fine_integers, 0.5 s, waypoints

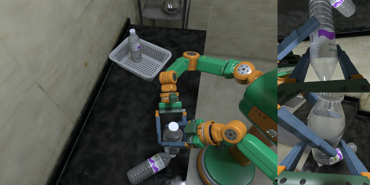R 444 -129 219, 42 75 -52, 87 -49 -1, 80. L 458 -141 253, 56 -56 -61, 71 70 0, 57. Camera 603 63 906, -19 -53 -83, -87 48 -11
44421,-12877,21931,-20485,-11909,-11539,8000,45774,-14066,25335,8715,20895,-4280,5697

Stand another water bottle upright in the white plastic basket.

45414,-11077,20710,-20441,-11910,-11626,8000,45676,-14045,25485,8727,20886,-4277,4500
